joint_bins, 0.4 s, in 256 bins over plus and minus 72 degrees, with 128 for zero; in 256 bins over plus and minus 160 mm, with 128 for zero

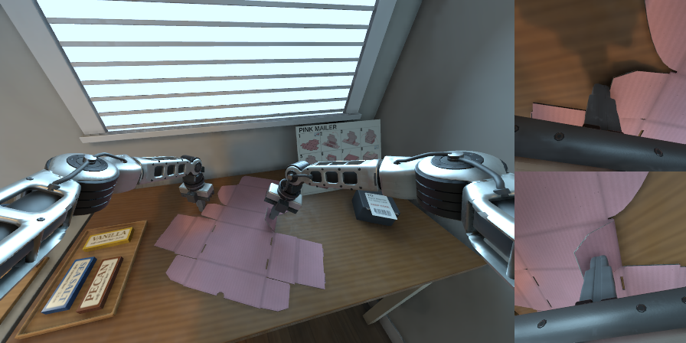R joints 85 14 -115 66 -72 49 -125, 530 -25 55, 5 30 -95, -17 -94 -31, 0. L joints 81 21 -122 42 112 -61 7, 579 255 16, 0 0 -100, -18 -98 0, 0. Torso joints 437. Base. Camera 127 5 545, 80 5 -59, 6 -100 0

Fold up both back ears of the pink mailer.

119 122 130 117 128 123 123 0 133 133 134 135 131 123 127 0 128 128 128 128
